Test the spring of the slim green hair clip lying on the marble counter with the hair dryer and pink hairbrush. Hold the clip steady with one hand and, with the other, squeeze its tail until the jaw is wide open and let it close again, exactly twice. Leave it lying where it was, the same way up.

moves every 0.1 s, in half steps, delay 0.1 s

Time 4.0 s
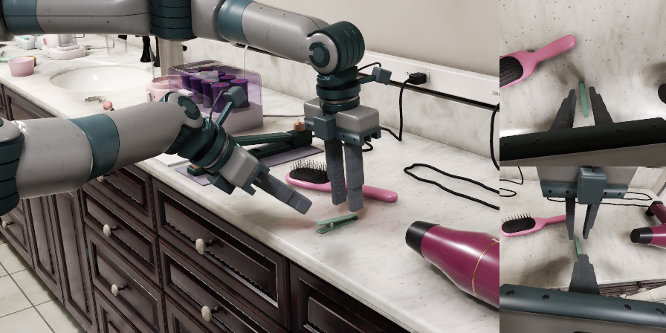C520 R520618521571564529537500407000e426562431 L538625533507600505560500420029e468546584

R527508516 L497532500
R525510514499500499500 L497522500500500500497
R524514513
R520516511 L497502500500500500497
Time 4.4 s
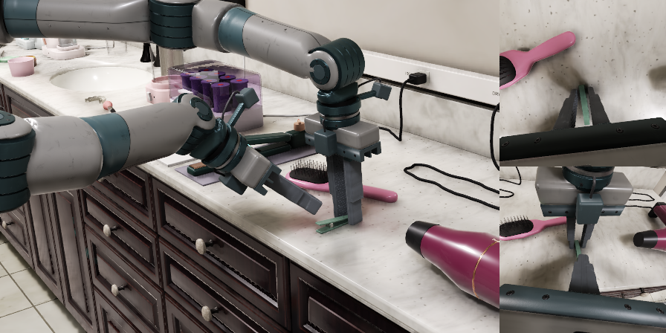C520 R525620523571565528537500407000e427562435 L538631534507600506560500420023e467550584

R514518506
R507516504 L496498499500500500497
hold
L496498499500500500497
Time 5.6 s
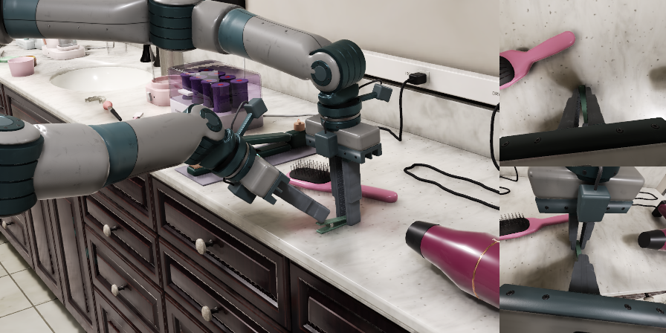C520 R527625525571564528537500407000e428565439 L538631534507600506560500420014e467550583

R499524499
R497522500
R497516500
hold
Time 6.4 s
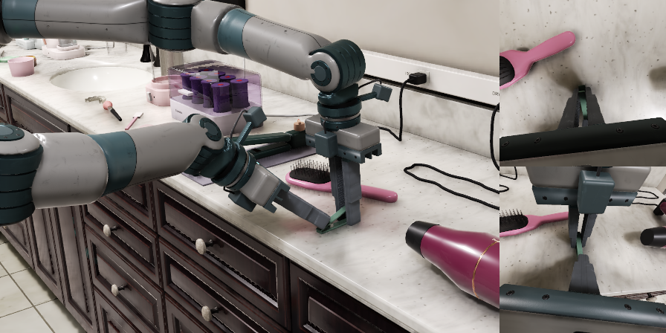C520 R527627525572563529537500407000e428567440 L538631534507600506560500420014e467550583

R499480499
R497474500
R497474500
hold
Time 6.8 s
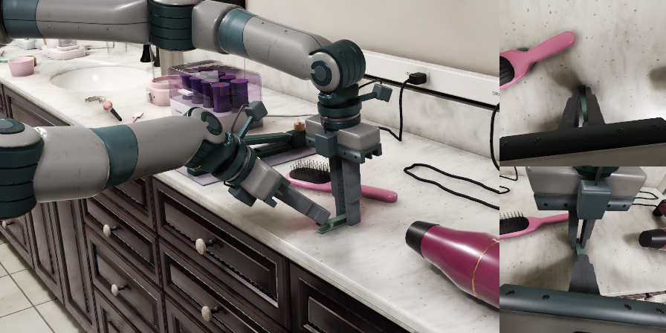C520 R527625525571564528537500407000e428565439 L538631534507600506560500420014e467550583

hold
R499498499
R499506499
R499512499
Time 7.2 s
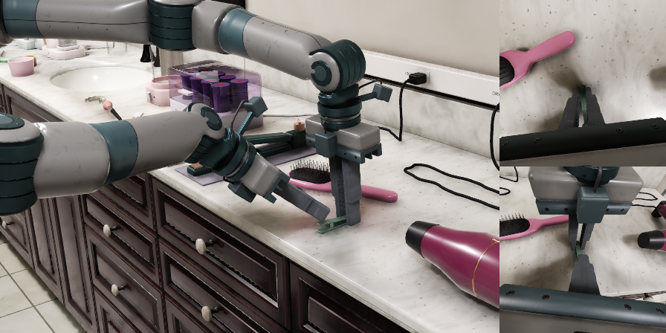C520 R527624525571564528537500407000e428564439 L538631534507600506560500420014e467550583

R497518500
R497520500
R497522500
R497522500
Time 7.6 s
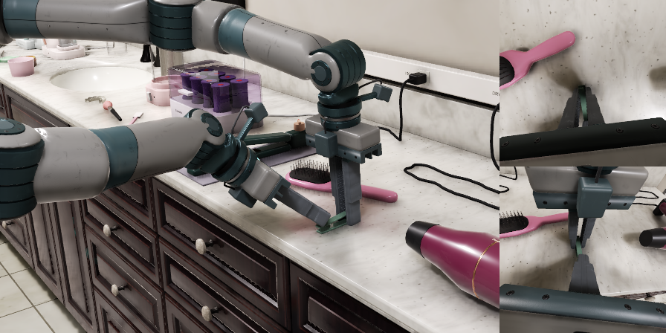C520 R527626525571564528537500407000e428566439 L538631534507600506560500420014e467550583

hold
hold
hold
R496502499
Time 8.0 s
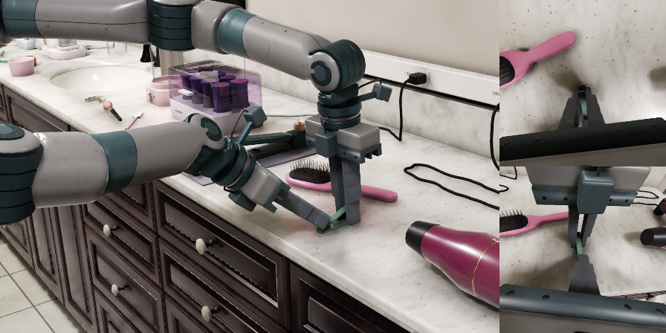C520 R527627525572563528537500407000e428567440 L538631534507600506560500420014e467550583

R496490499
R496480499
R497470500
R496464499
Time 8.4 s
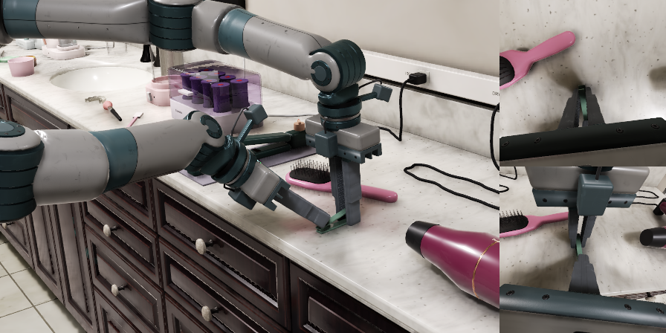C520 R527626525571564528537500407000e428566439 L538631534507600506560500420014e467550583

R493462496
R484456493
R476448490 L494498500500500500519
R466442486
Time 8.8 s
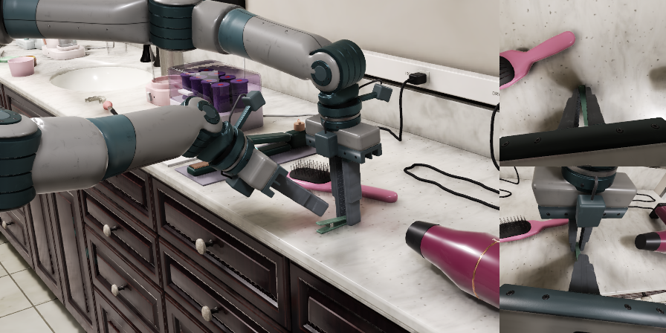C520 R526620524571564528537500407000e428563438 L538631534507600506560500420014e467550583

R458440480500500500532 L496496499
R451442476 L496492499
R448444476 L496482499
R448450476 L497456500
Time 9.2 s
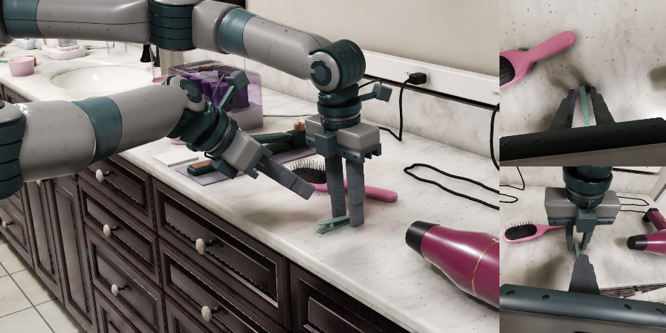C520 R520612521571564528537500407000e427557432 L538631534507600506560500420033e467550583

R451454478 L497428500e500460500
R459464481 L497402500e499446501
R466474486 L496392501e500440497
R479482490 L496400501
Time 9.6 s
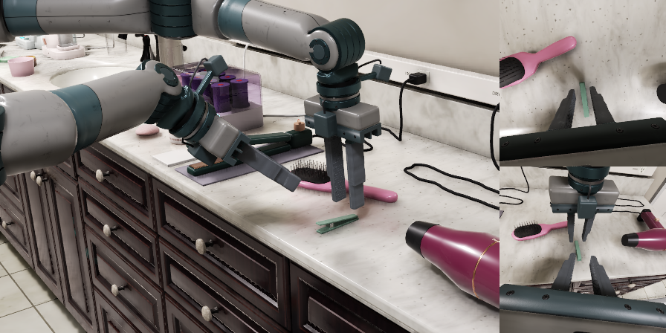C520 R513605518571564528537500407032e424554425 L538621534507600506560500420033e468545584

L497422500500500500500
L497454500
L497476500
R499498499
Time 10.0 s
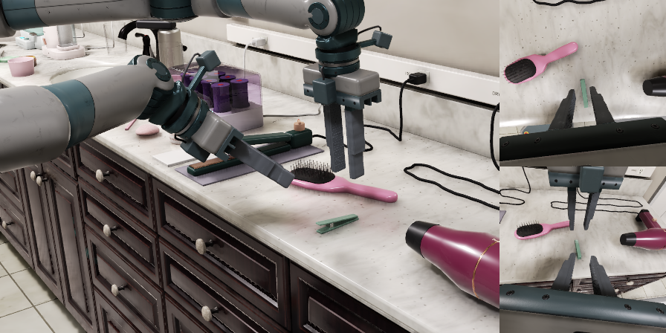C520 R511604517571564528537500407032e423552423 L538609534507600505560500420033e468538585

hold
hold
hold
hold
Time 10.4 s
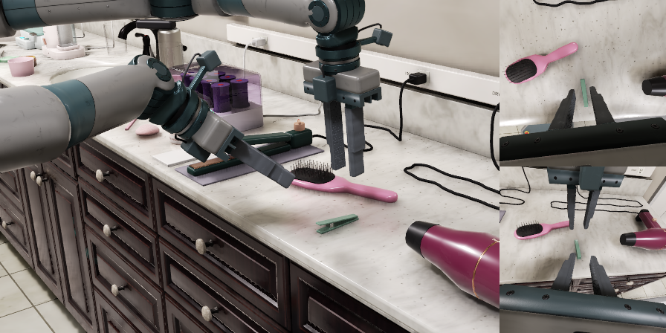C520 R512604517571564528537500407032e423552423 L538609534507600505560500420033e468537585

hold
hold
hold
hold
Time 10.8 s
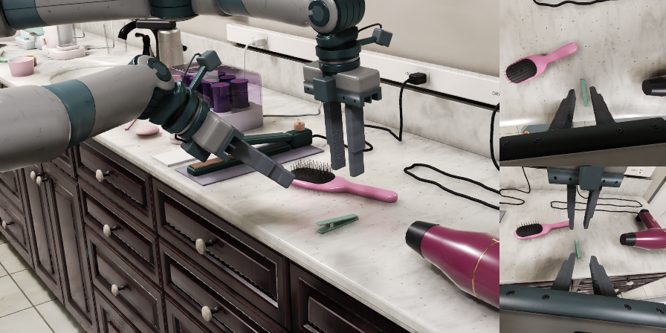C520 R512604517571564528537500407032e423552423 L538609534507600505560500420033e468537585

hold
hold
hold
hold
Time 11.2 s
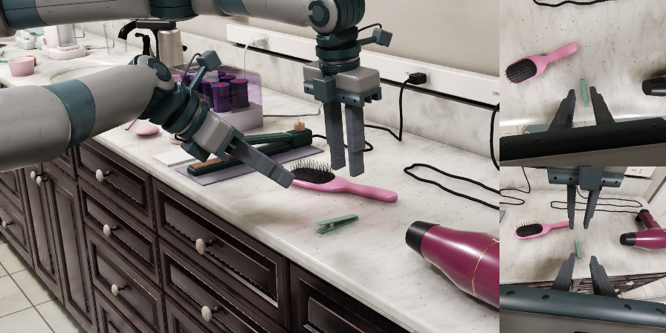C520 R512604517571564528537500407032e423552423 L538609534507600505560500420033e468537585

hold
hold
hold
hold
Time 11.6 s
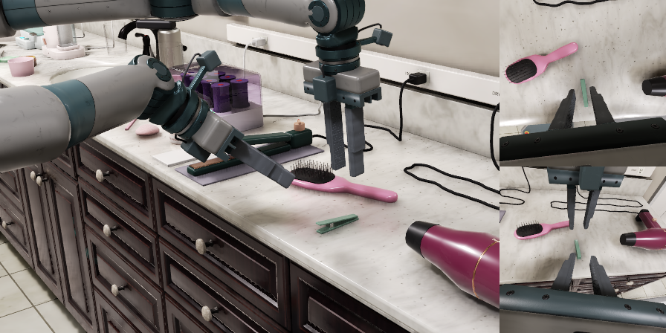C520 R512604517571564528537500407032e423552423 L538609534507600505560500420033e468537585

done
